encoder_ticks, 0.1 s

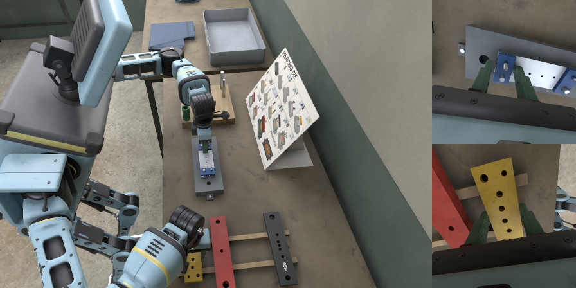R joints 110 73 -91 124 82 -84 142, 406 -339 847, 0 0 -100, -100 0 0, 52. L joints 110 24 -84 102 83 -94 77, 481 70 879, 0 0 -100, 0 -100 0, 39. Torso joints 383. Base. Camera 446 -709 1757, 7 66 -75, 99 -11 -1
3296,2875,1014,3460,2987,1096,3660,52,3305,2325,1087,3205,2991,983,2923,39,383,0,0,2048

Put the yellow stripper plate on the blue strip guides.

3297,2874,1015,3460,2988,1094,3659,12,3307,2326,1088,3205,2992,981,2923,39,383,0,0,2048
